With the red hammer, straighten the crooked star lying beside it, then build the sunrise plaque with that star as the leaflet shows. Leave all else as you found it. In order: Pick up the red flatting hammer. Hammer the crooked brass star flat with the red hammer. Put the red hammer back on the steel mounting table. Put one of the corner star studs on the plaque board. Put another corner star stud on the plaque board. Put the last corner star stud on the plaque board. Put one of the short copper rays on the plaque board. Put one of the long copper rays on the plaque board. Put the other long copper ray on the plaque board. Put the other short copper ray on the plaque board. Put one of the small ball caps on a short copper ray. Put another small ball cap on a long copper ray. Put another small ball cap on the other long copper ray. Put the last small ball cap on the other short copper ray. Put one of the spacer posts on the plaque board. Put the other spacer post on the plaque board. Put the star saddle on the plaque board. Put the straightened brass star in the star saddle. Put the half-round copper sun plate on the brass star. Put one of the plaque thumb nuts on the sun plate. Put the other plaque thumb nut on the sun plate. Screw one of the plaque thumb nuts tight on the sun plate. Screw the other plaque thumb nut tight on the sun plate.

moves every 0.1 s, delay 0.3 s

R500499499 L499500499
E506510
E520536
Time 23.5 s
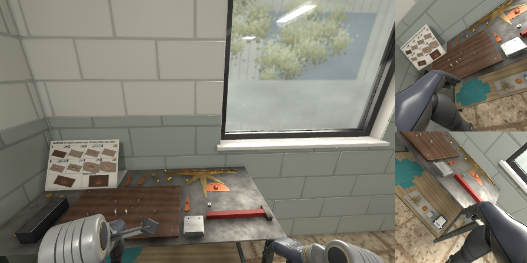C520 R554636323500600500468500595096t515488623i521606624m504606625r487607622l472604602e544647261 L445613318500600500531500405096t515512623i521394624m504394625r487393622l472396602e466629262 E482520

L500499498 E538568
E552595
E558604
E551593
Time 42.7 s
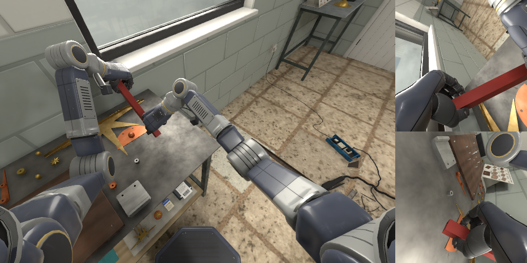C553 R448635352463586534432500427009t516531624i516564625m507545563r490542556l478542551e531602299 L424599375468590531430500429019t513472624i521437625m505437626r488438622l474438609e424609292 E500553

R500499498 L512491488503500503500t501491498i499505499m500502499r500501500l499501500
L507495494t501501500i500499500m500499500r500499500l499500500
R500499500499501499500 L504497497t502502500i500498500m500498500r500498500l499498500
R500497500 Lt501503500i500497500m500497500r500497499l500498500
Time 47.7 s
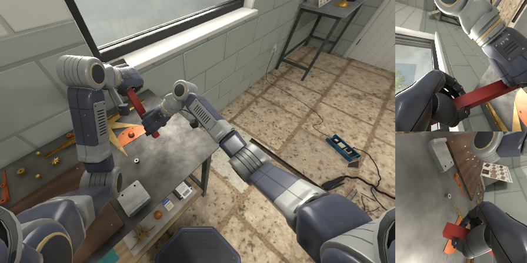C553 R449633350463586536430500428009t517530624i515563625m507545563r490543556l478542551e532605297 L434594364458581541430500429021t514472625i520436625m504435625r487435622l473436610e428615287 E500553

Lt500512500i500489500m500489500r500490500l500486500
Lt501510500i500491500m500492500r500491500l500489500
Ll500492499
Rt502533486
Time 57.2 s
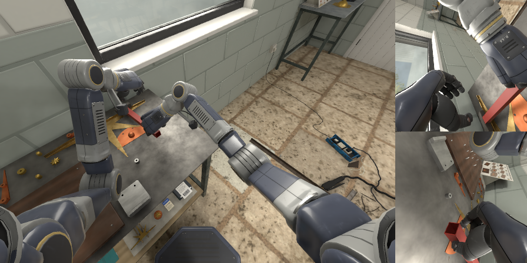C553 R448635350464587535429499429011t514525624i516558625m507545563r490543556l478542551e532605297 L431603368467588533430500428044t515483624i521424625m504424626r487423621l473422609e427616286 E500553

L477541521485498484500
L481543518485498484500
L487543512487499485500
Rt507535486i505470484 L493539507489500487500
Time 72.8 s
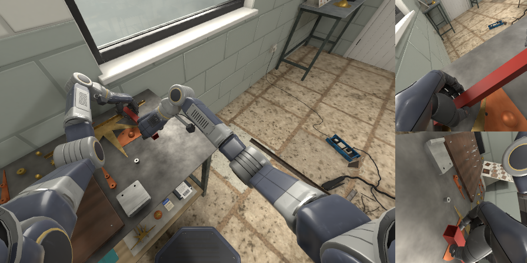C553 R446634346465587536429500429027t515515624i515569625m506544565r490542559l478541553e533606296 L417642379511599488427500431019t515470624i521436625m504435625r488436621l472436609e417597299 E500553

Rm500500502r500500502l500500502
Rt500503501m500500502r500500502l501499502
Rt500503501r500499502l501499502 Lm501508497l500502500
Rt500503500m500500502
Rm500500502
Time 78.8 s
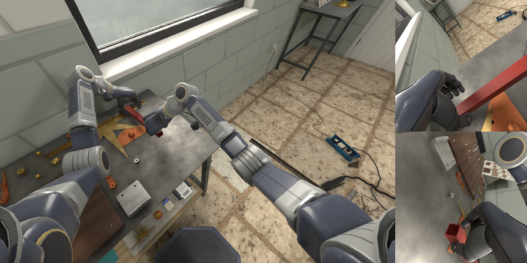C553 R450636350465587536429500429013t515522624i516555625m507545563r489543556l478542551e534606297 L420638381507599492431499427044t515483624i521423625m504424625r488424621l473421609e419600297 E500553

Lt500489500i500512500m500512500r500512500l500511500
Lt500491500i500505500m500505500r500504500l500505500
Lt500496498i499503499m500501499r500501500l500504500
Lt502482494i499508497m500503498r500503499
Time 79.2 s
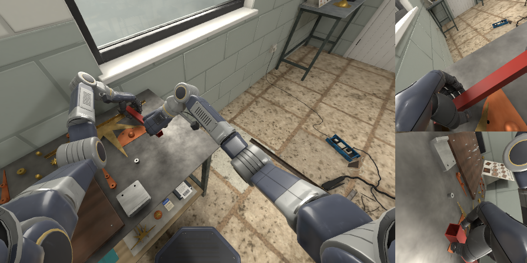C553 R450636350465587536429500429013t515522624i516555625m507545563r489543556l478542551e534606297 L419643381512599488431499428024t515472624i521434625m504433625r488434621l473431609e419598299 E500553

Lt503471487i499515494m500507496r500505498
L500498498t503470487i500516494m500508496l500503499
R499498496 L498492496502499502500t503469487i499518494m500510496
R496498493 L495485494504499504500i499518494
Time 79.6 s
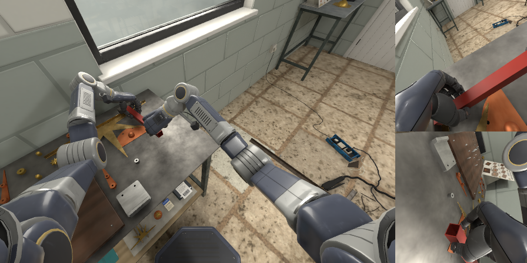C553 R450636350465587535429500429013t515522624i516555625m507545563r489543556l478542551e534606297 L420643381512599488431499428020t515470624i521435625m504435625r487435622l473435610e418598299 E500553

R491499488 L491477489506500505500
R486499483 L487469484507500506500m501509497
R481499477 L484468477507500507500
R476499473 L481467472507500507500
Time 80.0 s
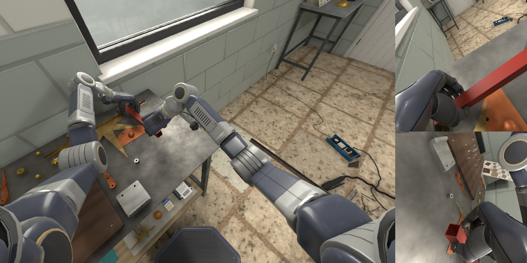C553 R448635348465587536429500429013t514522624i516555625m507545563r489543556l478542551e533606296 L418640380508599491431499428019t515470624i520436625m504436625r487435621l472437609e418603295 E500553

R472499469 L478467467508500508500
R469499466 L476465462508501509500
R467498463 L476465457508501509500
R465498462 L476465453509500509500
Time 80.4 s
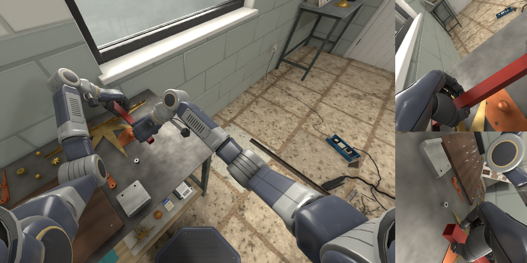C553 R439635338465587536429500429013t515522624i516555625m507545563r489543556l478542551e529608293 L409628370497600503431500428019t515471624i520437625m504436625r487436621l473437609e416610287 E500553

R464498462 L477466451509500509500
R464498462 L479467450509501509500
R466498464 L481469449508501509500e488506479
R468498465 L484472450508500508500e482505472
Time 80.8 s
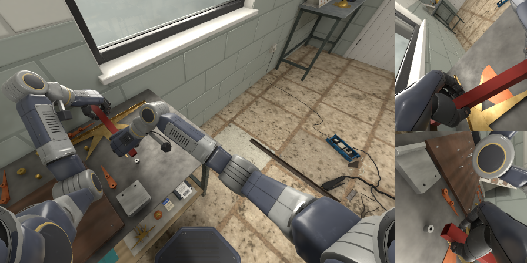C553 R424634323465587536429500429013t516522625i516555625m507545563r489543556l478542551e521608290 L397615352483597517430500428019t515471624i520437625m504436625r487436621l473437609e413616278 E500553

R471498468 L487475453508500508500e479504467
R473498471 L490478456507500508500e480503466
R478499476 L494481461506500507500e484502468
R483499481 L498485467506500505500e489502471
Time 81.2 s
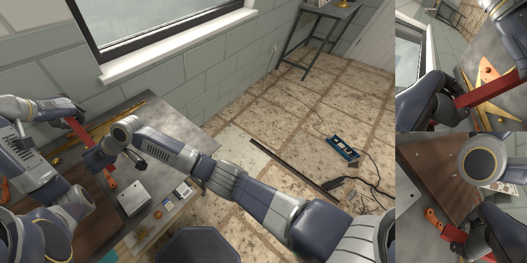C553 R409634308465587536429500429013t516522625i516555625m507545563r489543556l478542551e512606286 L388603331470591530430500429019t515471624i520437625m504436625r487436621l473437609e407619266 E500553

R489498487 L502487474505500505500e492503475
R494498492 L504492481504500504500t502474491i500513496m500506498r501502500l499501500e496502481
R498499495 L504495489502500502500t500489497i500505498m500502499r500501500e499501489
Lt500501500i500499500m500499500r500499500l500499500e499499497
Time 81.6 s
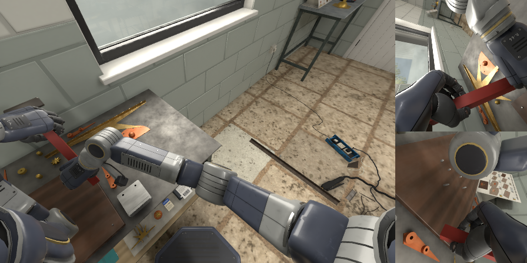C553 R399634298465587536429500429013t517522625i516555625m507545563r489543556l478542551e507604284 L385597316461583539429500429019t516471624i520437625m504437625r487437621l473437609e403620253 E500553

R501498500 Lt500502500i500498500m500498500r500498500l500498500
Lt500503500i500497500m500497500r500497500l500496500
Lt500504500i500496500m500496500r500496500l500495500
Lt500511500i500489500m500489500r500489500l500488500
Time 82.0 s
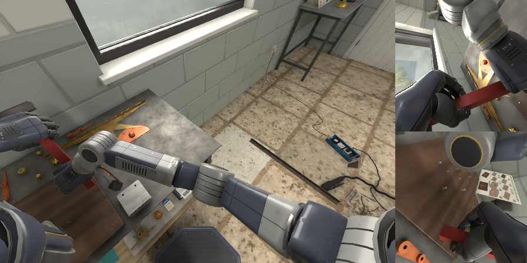C553 R398634297465587536429500429013t517522625i516555625m507545563r489543556l478542551e506604283 L386595312458581541429499430022t515473625i521435625m504435625r487436621l472436609e402621250 E500553

Lt500509500i500491500m500491500l500488500
L502499498t500506500l500492500
Lt500501500
hold
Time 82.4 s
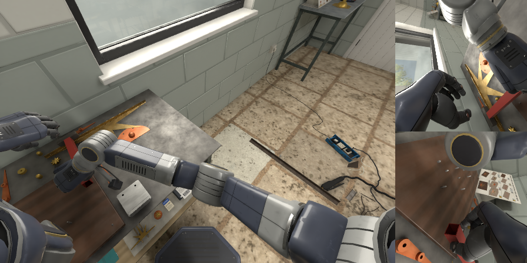C553 R398634297465587535429500429013t516522624i516555626m507545563r489543556l478542551e506603283 L386595312458581541429499429037t515480624i521428625m504427625r487427621l472427609e402620250 E500553

Rt503536487
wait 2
L496507505497500497500e496498497
L490517511493500493500e491495493
L483527517490501489500e484490491
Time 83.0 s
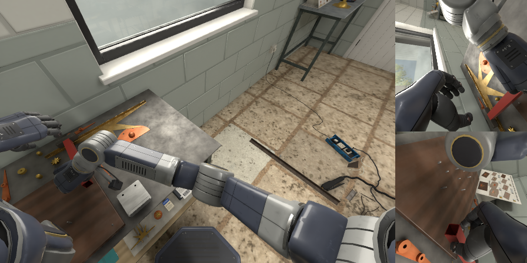C553 R398634297465587535429500429013t516522624i516555626m507545563r489543556l478542551e506603283 L386595312458581541429499429043t515483624i521424625m504424625r487423621l473422609e402620250 E500553

L478534522487501486500e479485493
L475539524485500485500e480483503
L476541525484500484500e483482514
L479543524484500484500
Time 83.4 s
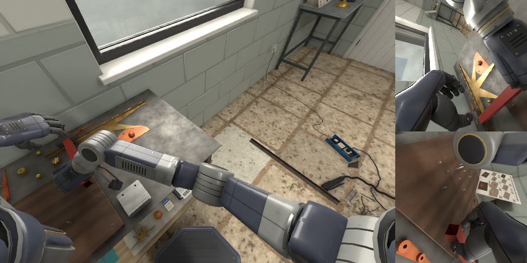C553 R398634297465587535429500429013t516522624i516555626m507545563r489543556l478542551e506603284 L379607319472592528428500430043t515483624i521424625m504424625r487423621l473422609e396616247 E500553

L482544520485500485500
L488543513486500486500
L493540507487500488500
L497531504491500491500
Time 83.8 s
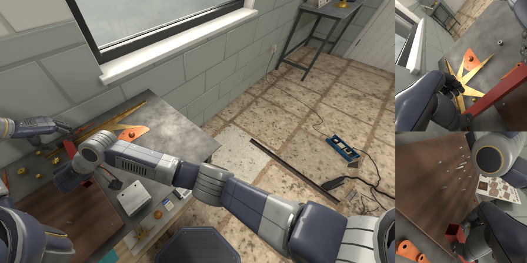C553 R398634297465587535429500429013t516522624i516555626m507545563r489543556l478542551e506603283 L370627329496600504429500430043t515483624i521424625m504424625r487423621l473422609e389608255 E500553

L500521501494500494500t500495500i500504500m500504500r500504500l500505500
L501510500t500487500i500512500m500511500r500512500l500512500
Lm500511500l500512500
Lt500488500i500512500m500512500r500512500l500512500
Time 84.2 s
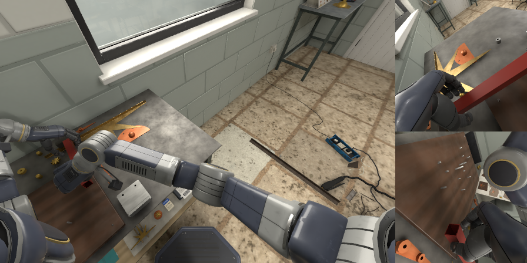C553 R398634297465587535429500429013t516522624i516555626m507545563r489543556l478542551e506603283 L368641330512599488429500430042t515482624i521425625m504425625r487424621l473423609e388604262 E500553

Lt500497499i500502500m500501500r500505500l500505500
Lt501485495i500507497m500502498r500502500
L501499498t503472489i500512495m500504497r501504499
L501499498500500500500t504467486i499516494m500507497r501505498l500501500
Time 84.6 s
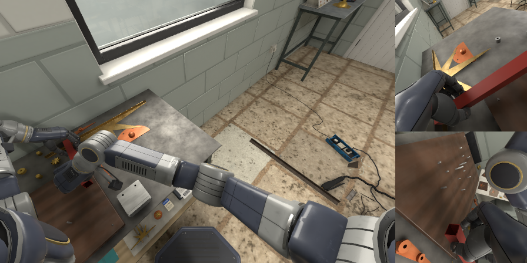C553 R398634297465587535429500429013t516522624i516555626m507545563r489543556l478542551e506603283 L368642331512599488428500430022t515472625i521436626m504435626r487436622l472437609e388604262 E500553

Lt503469487
L502498499t503468486i499518494m500509497l500503499
Ll501503499
Rt502536487 L501497499
L501496499i500517494m501508497l501502500
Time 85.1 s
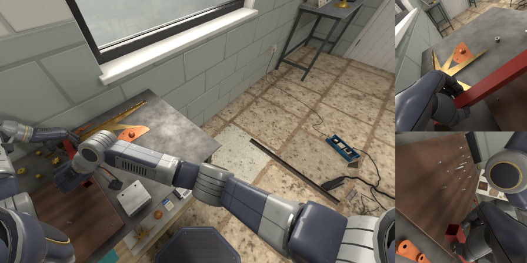C553 R398634297465587535429500429013t516522624i516555626m507545563r489543556l478542551e506603283 L368642330512599488428500431019t515470624i520436625m504435625r488436622l472437609e388604262 E500553

hold
Rt501527493i505476489 L501496499
Rt500510498i501491497
Rt500499500i500501500
Rt500498500i500502500
Rt500497500i500503500
Rt500497500i499504500
Rt500495499i499514499m500498503r500498504l500499504
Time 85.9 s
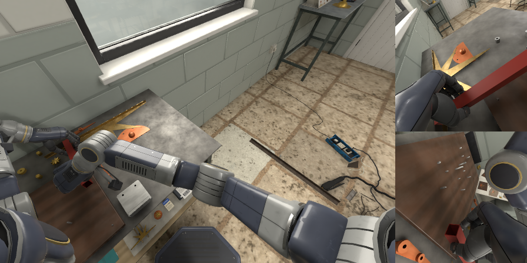C553 R398634297465587535429500429016t516520625i516557626m507545563r489543556l478542551e506603283 L368642330512599488428500430019t515470624i521436625m504435625r488436622l473437609e388604262 E500553

Rt500497499m500499507r500499503l500499503
Rt499500500i500509500m500499507r500498507l501498506
Rt500502500m499500506r500500504l501499503
Rt500503500m499500505r500500504l500500503
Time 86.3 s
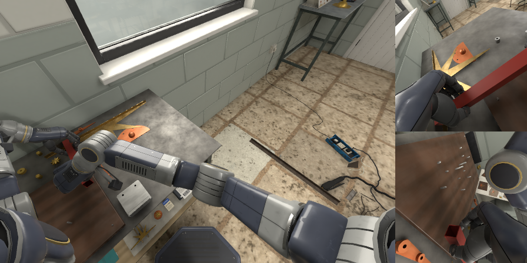C553 R398634297465587536429500429024t515515624i515566625m507544565r490542558l478541553e506603283 L368642330512599488428500430019t516470624i521436625m504435625r488436622l473437609e388604262 E500553

Rm500500502r500500502l500500502
Rt500503500m500501502r500500502
hold
Rr500500501l501500501
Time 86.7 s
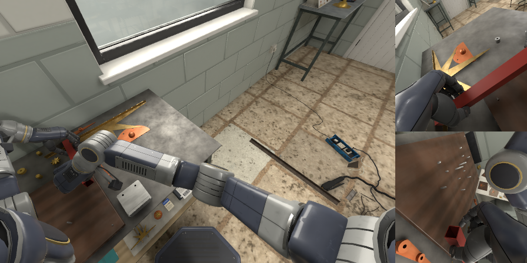C553 R398634297465587536429500429026t515516624i515572626m506543573r490541564l478540558e506603283 L368642330512599488428500430019t516470624i521436625m504435625r488436622l473437609e388604262 E500553

hold
Rr500499501
Rt500502501
hold
Rt499502500
hold
R503502502500501501500
R504505505t500503500i500495500
R504504505500501500500t500502500
Ri500494500
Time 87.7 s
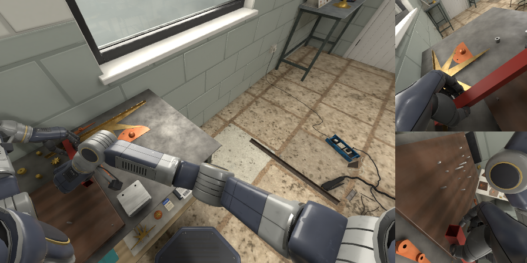C553 R398634297465587536429500430025t515518625i515572626m506544574r490540566l479540559e507604283 L368642330512599488428500430019t516470624i521436625m504435625r488436622l473437609e388604262 E500553

Ri500494500
Ri500494500
Ri500494500
Ri500494500
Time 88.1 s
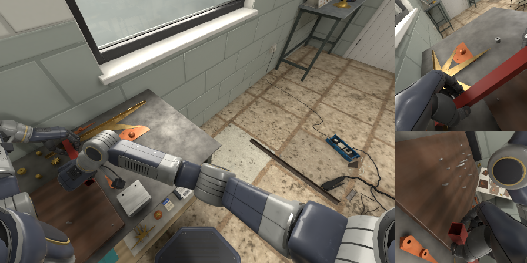C553 R399635299465587536428500430020t515520625i516566626m506544574r490540566l479540559e507604283 L368642330512599488428500430019t516470624i521436625m504435625r488436622l473437609e388604262 E500553

Ri500494500
Ri501493500
Rt501509499i501493498 Lt502469487m500507498r500505498l500502500
Rt502523495i503482492m500500498r500500498l500500499
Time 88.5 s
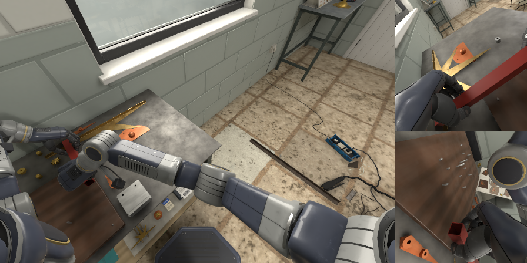C553 R399635299465587536428500430016t515520625i516559626m506544574r490540566l479540559e507604283 L368642330512599488428500430019t516470624i521436625m504435625r488436622l473437609e388604262 E500553

Rt504535489i506473485m500500497r500500497l500500497
Rt504537487i507469482m500500497
Rt504537487i507467482m500500497r500500497l501501498
Rm500500497r500500497l501501498 L502494499501500501500
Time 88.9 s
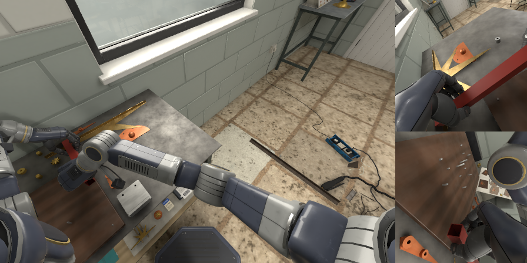C553 R399635299465587536428500430013t515522625i516556626m506544573r490540565l479540558e507604283 L368642330512599488428500430019t516470624i521436625m504436625r487436621l472438609e388604262 E500553

Rm500500497l501501498 L502484499504500504500
Rm500500497r500501497l500500498 L502472499508500507500
R503499499 L504461497511500510500
R504499499m500500497r500501497l500500498 L508452494512499512500e501507484
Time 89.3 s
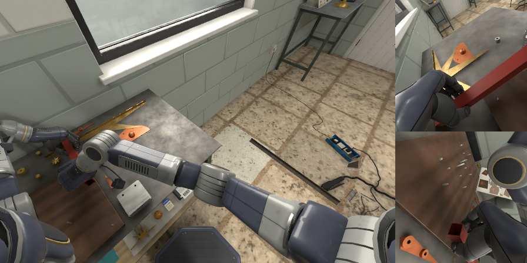C553 R399635299465587536428500430012t515523625i516556626m506544569r490540561l479540555e507604283 L368641330511599489428500430019t516470624i521436625m504435625r487436621l472438609e388605261 E500553

R504499500 L513448490514499513500e502508481
R504499500500499500500m500500497r500501498l500501498 L518448486515500514500
R504499500 L523451481515500515500
R503500500 L527455477515499515500
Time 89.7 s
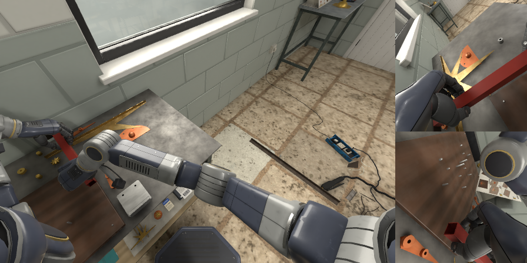C553 R400635299465586536428500431012t514523625i516556626m506544566r490541558l478541553e508604284 L370625330494600506429500430019t516470624i521436625m504436625r487437621l473438609e390609254 E500553

R503499500m500501499r500501499 L528461475515499514500
R503499500 L528468474513500512500
L526476476511500510500
L522486480508500508500t500476491i500513496m500505498r501502499
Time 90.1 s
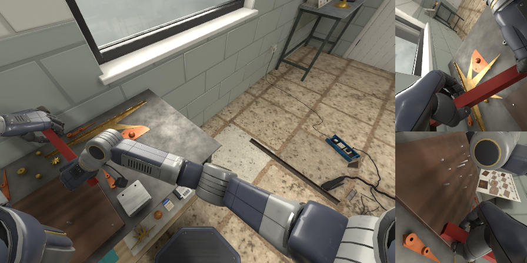C553 R400635300465586536429500430013t514522625i516556626m506545564r490542557l478541551e508605284 L378605322472592528429500430019t516470624i521436625m504436625r487437621l473438609e395615247 E500553

R501499500 L513493488504500505500t500492498i500505499m500502500r500501500l500501500
L506496495501500501500t501501500i500499500m500499500r500499500l500499500
Lt501502500i500498500m500498500r500498500l500498500
Lt501503500i500497500m500497500r500497500l500497500
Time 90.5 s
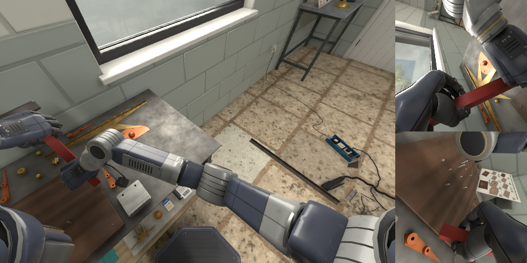C553 R401635299464586536429500429013t515522625i516555626m506545563r490543556l479542551e509606284 L387597314459581542429500430020t515470624i521436625m504436625r487436621l473437610e400620243 E500553

R500495500499500500500 Lt500510500i500491500m500491500r500491500l500488500
Lt499511500i500490500m500490500r500489500l500486500
hold
Rt507537486i507468482 Ll500495499
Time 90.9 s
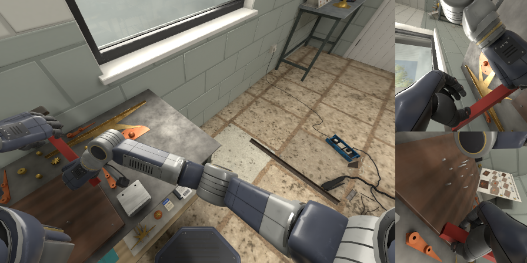C553 R400635301464586536429500430013t513522625i516555626m506545563r490543556l478542551e508605284 L387596314459581542429500430025t516473624i521433626m504433626r487434621l473435610e400620243 E500553

hold
hold
Lr500500501
hold
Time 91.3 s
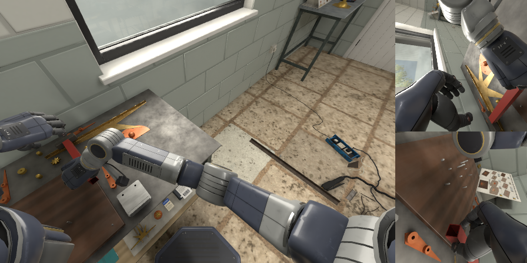C553 R401635300465587535429499430013t513522625i516555626m506545563r490543556l478542551e508605284 L387597314459581542429500430044t515483624i521424626m504424625r487423621l473422609e400620243 E500553

hold
Lt500499500
L501500499
L496507504497499497500
L490516510493499493500
L483525516490498489500
Rt508537486i507469483 L478533521487497486500e488490508
L476538523485497484500
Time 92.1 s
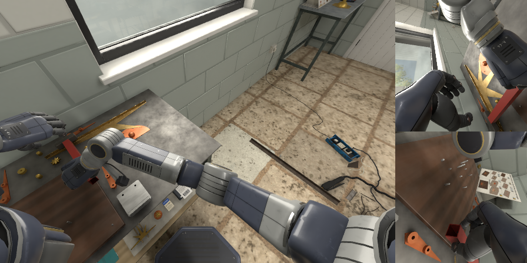C553 R401635300464587535429499430013t513522625i516555626m506545563r490543556l478542551e508605284 L386599315461584539430500429044t515483624i521424626m504424625r487423622l473421609e399619244 E500553

L475539522485498484500
L478541520485498484500
L481542518485498484500
L487542512486499485500
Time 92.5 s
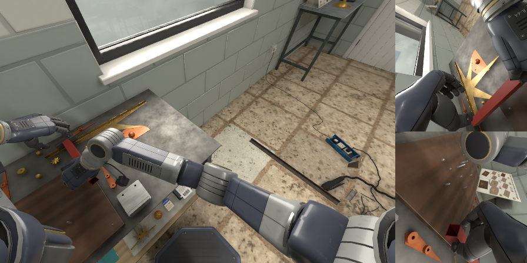C553 R401635300464587535429499430013t514522625i516556626m506545563r490543556l478542551e508605284 L376615324481596519432501426044t515483624i521424626m504424625r487423622l473421609e394614249 E500553

L493540507488499487500
L497531503492499491500
L499520500495500494500t500496500i500505500m500505500r500505500l500505500
L500510499497500497500t500488500i500512500m500512500r500513500l500513500
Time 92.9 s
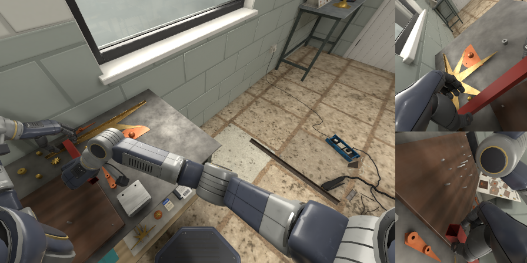C553 R401635300464587535429499430013t514522625i516555626m506545563r490543556l478542551e508605284 L370634330505600496434500425044t515483624i521424626m504424625r487423622l473421609e390608258 E500553

L501502499i500512500m500512500r500513500l500513500
Lt500489500i500513500m500513500r500512499l500512500
Li500502500m500501500r500502499l500505500
Lt501490497i499506498m500502498r501503499l500503500
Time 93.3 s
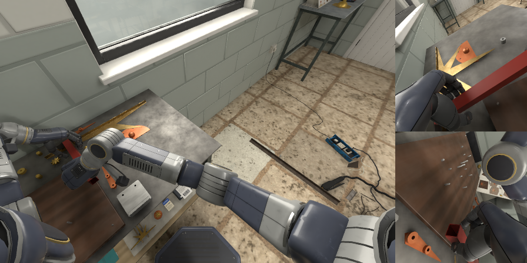C553 R401635300464587535429500430013t514522625i516556626m506545563r490543556l478542551e508605284 L369642330513598489434500425029t515475624i521432626m504432626r487432622l473430609e389606261 E500553

Lt502476491i499511495m500505496r501504499
Lt503468486i499517493m501509496r501505498
L501496499501500501500t503470487l500502500
R501498498t509537486 L501486499504500504500t503468487i499519494m501510497r500505498
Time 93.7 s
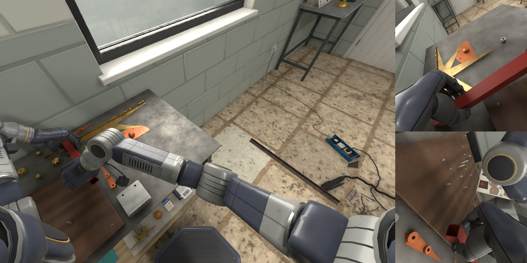C553 R401635300464587535429499430013t514522625i516556626m506545563r490543556l478542551e508605284 L369642330513599489434500425021t515472625i521436626m504435625r487436622l473437609e389607260 E500553

L501472499507500507500
R501500496 L503459496510500511500l501503499e499503487
R500500495 L507450493512501513500t504468486i500518493m500510496e499504485
R500500495 L512446488514502514500e502507485
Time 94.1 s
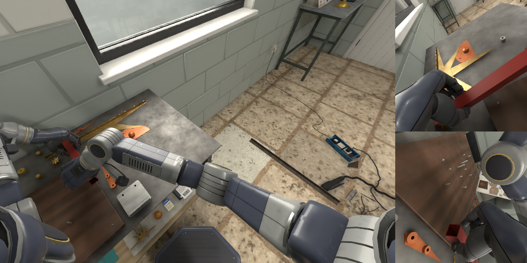C553 R401635300464587535429499430013t514522625i516555626m506545563r490543556l478542551e509605284 L369639330509599492434500425019t515471624i520437625m505436625r487436622l472437609e390608258 E500553

R499500496 L516446484514502515500m500509496r501503499l500501500e504508485
R499500495 L521450479514501515500e507510484
R499499495 L525454475515501515500e509511483
R499499495 L527460473514502514500
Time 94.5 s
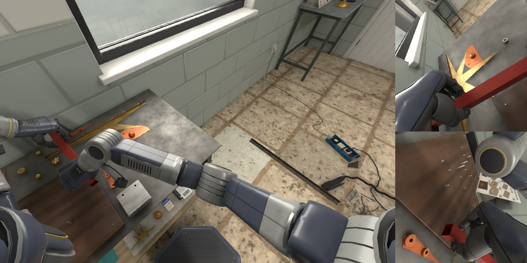C553 R400635299464587535429500430013t516522625i516555626m506545563r490543556l478542551e508605284 L371619328488599512432500427019t515471624i520437626m504437625r487437621l473438609e391611251 E500553

R500499496 L527467472512502513500m500508497r500502500l499502500
R500500497500499500500 L525476475510501511500
L521485480508500508500t502474491i500513496m500506498r500501500
L513492488505500504500t500491498i500504499m500502500l501500500
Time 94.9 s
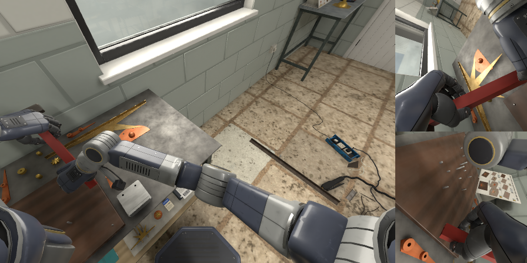C553 R399635297464587535429500430013t518522625i516555626m506545563r490543556l478542551e507605283 L381602318467589533430500429019t516472624i520438625m504437625r488437621l473437609e396617244 E500553

Rt503537486 Lt500501500i500499500m500499500r500499500l501499500
R500498500500501500500 Lt500502500i500498500m500498500r500498500l500498500
Lt500503499i500497499m500497499r500497500l500497500
Lt500505500i500495500m500495500r500495500l500493500
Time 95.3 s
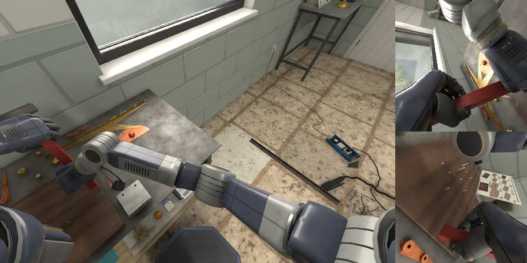C553 R399635297464586535430500429013t519522625i516555626m506545563r490543556l478542551e507605283 L387597312458580542429500429021t516473625i521437626m504437626r488436622l473437609e400620242 E500553

Rt501537486 Lt500510500i500488500m500488500r500490500l500489500
Lm500491500r500490500l500489500
R502497497 Lt499505500m500494500l499492500
Li500498500
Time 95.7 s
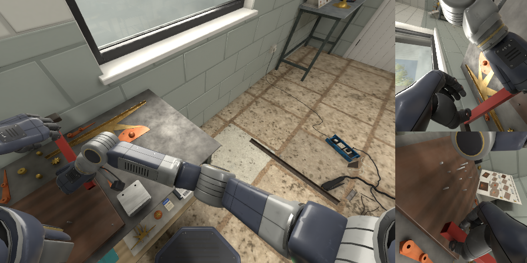C553 R399635297465587535429500429013t519523625i516556626m506545563r490543556l478542551e507604283 L387596312458581542429500429029t516477624i521432625m504432625r488432622l473432609e400620242 E500553

hold
Lt500499500
Rt501536486
hold
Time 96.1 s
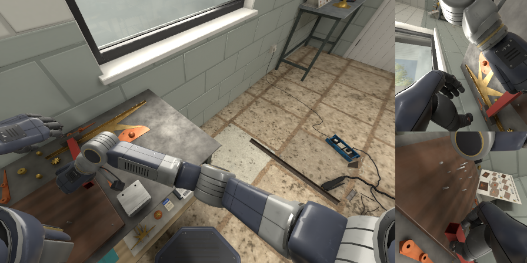C553 R399635297465587535429500429013t518523625i516556626m506545563r490543556l478542551e507604283 L387596312459581541430500429044t515483625i521424626m504424625r488423622l472422610e400620242 E500553

hold
L496507504497501497500
L491516511493501493500
L485526519488502490500
Rt500536486i507467482 L480534524485502487500
L478539526484502485500
L479541525484502485500
